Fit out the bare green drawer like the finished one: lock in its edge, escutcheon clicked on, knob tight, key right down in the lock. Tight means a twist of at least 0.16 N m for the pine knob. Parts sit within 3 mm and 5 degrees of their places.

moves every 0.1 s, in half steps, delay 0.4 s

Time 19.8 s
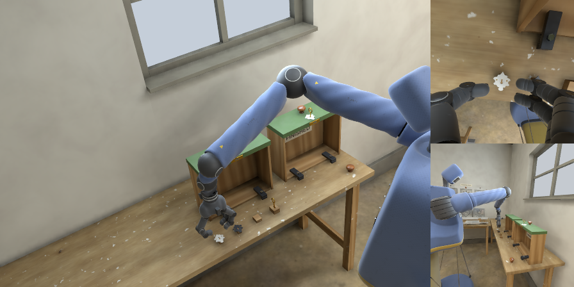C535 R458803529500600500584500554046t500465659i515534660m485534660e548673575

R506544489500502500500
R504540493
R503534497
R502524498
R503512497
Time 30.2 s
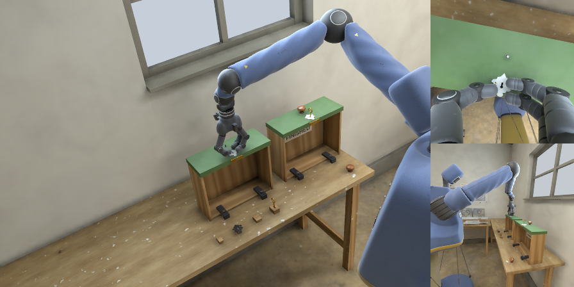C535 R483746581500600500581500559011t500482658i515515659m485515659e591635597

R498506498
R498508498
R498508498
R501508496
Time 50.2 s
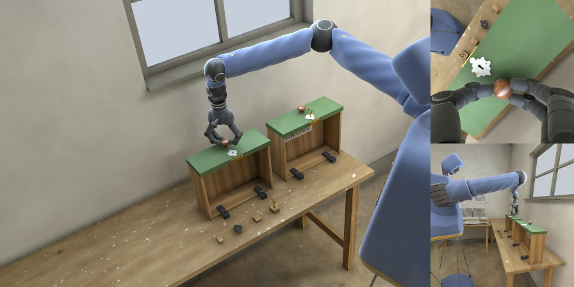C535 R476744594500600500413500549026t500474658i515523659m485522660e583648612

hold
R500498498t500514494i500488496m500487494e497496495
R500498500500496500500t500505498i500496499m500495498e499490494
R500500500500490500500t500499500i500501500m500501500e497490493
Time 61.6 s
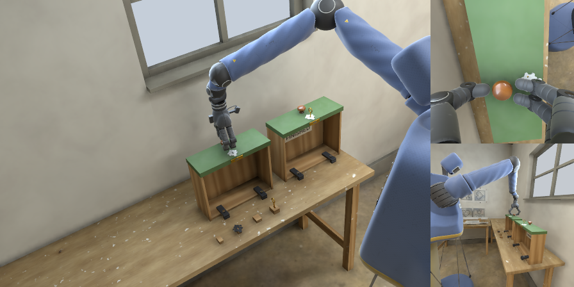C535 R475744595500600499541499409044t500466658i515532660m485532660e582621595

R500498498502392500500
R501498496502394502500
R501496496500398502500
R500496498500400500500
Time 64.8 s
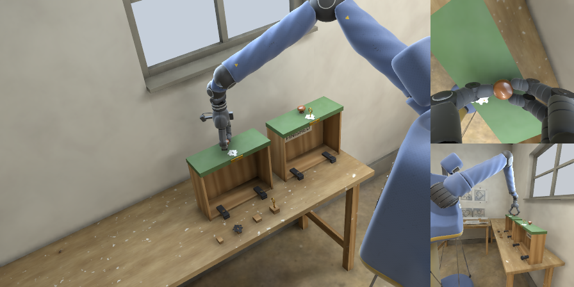C535 R476745594500600500515500599026t500474658i515524660m485522659e580609580

R502496502500610498500
R504496501500610498500
R504496501500610500500
R504496501500610500500
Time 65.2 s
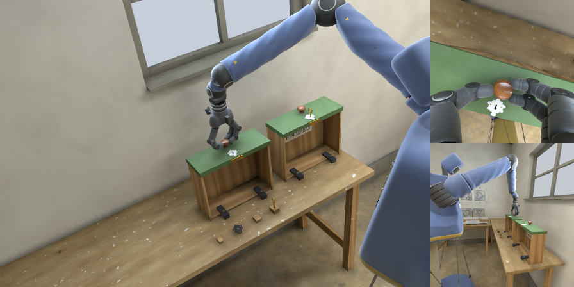C535 R475745594499600500580501559026t500474658i515524660m485522659e582616591

R504496501500610500500
R504496501500608500500e498542526
R506496501500606500500
R506496499500604500500
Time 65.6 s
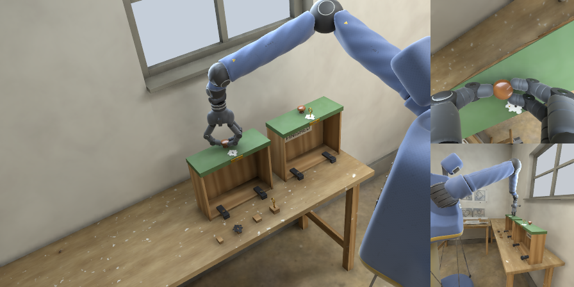C535 R475745594499600500599501484026t500474658i515523660m485521659e583625599

R506496499500604500500e496538520
R506496499500604500500
R507496497500606500500
R505496497500606500500e497534514
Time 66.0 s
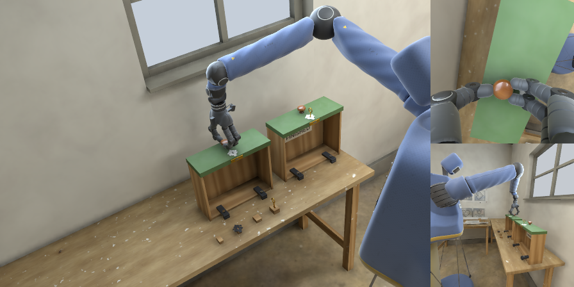C535 R475745595500600500559500419026t500474658i515523660m485522659e583633604

R505496497500604500500
R505496497502602500500
R505496497502600500500
R503496497500600500500
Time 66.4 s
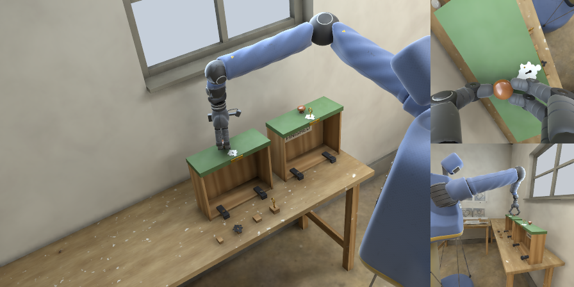C535 R475745595500600500487500401026t500474658i515524660m485522659e583641608

R503496497500600500500e493524505
R503496497500600500500e496510501
R501496496502600500500e496506499
R501496496502600500500e496506499
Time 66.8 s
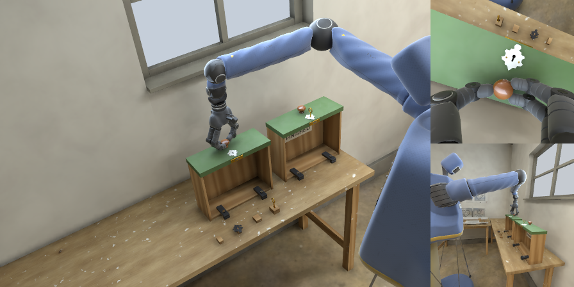C535 R475745595500600500430500429026t500474658i515524660m485522659e583647611

R501496496500598500500e497504497
R498496498500598500500e497504497
R498496498500598500500e497502497
R498496498500584500500
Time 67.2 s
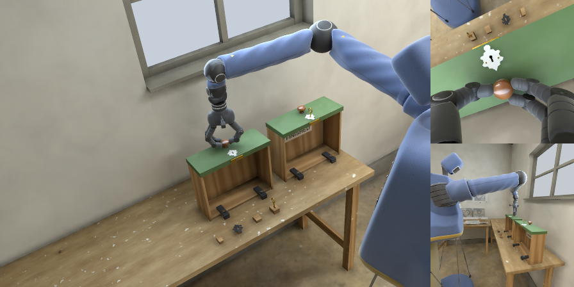C535 R476745595500600500400500503026t500474658i515524660m485522659e582649612

R498496498500548500500i500483491e496506499
hold
R498496500
hold
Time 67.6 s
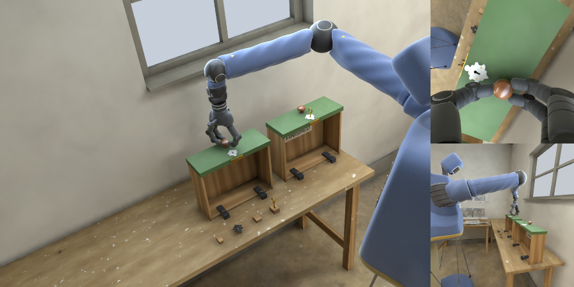C535 R476745594500600500426500568026t500474658i515524660m485522659e582649612

R501498496500500500500
hold
hold
hold
R498496500500498500500t500513494i500488494m500491497e495496495
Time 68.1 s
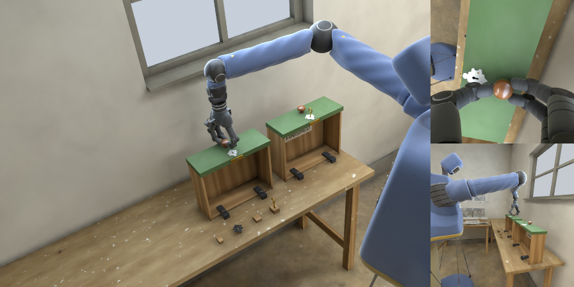C535 R476745594500600500436500577026t500474658i515524660m485522659e582649612

R498496500502496500500t500504498i500496498m500497499e494488490
R498496500502490500500t500499500i500501500m500501500e494488490
R498496500500480500500t500498500i500502500m500502500
R498498500500448500500t500498500i500503500m500504500
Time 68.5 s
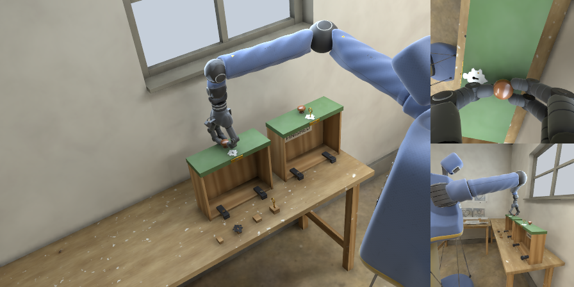C535 R476745594500600500436500577026t500474658i515524660m485522659e583649612

R498498498500416500500t500497500i500505500m500505500
R501498496500402500500t500494501i500507500m500508500e497476487
R501496496500398500500t500494501i500505500
R501498496500398498500t500498500
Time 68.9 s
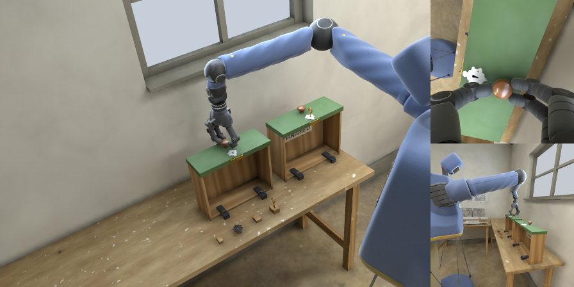C535 R476745595500600500430500572030t500471659i515525660m485523660e583646611

R501498496500398498500e494474480
R499498496500398500500
R500496498500398500500e498470481
R500496498500398500500
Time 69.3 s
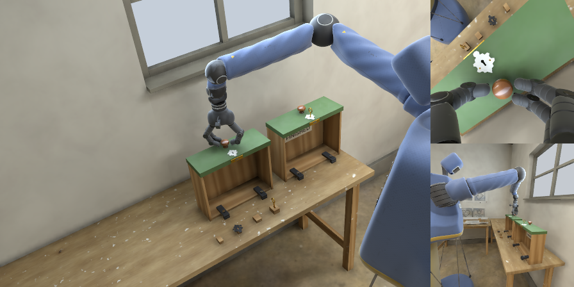C535 R475745595500600500401500513043t500466659i515531660m485530660e583641609

R501496496500396500500e495468476
R501498496500394500500
R500498498500394500500
R500498498500394500500e494468472
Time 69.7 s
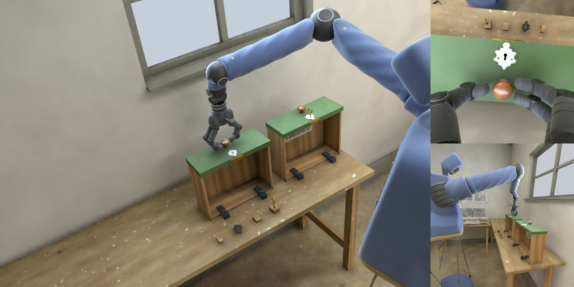C535 R475745595500600500419500442044t500466659i515532660m485532660e583634605

R500496498500392500500
R501496496500392500500
R501498496500394500500e491468465
R501498496500394500500
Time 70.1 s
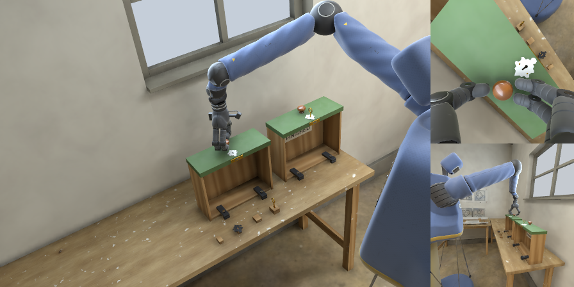C535 R475745595500600500483500401044t500466659i515532660m485532660e583627600

R499496496500394502500
R500496498500394502500e490470461
R500498498502394500500
R501496496502394500500
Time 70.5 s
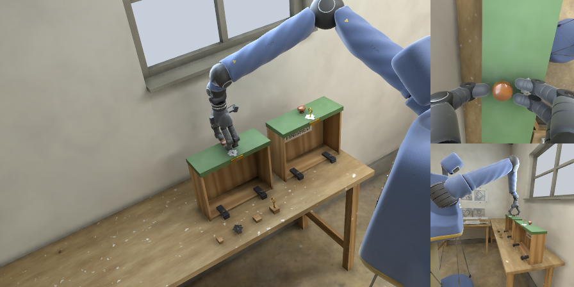C535 R476745595500600500558500419044t500466659i515532660m485532660e582619593

R499498496500394500500
R500496498500396502500
R500498498500400502500
R500496498500402500500e490496481
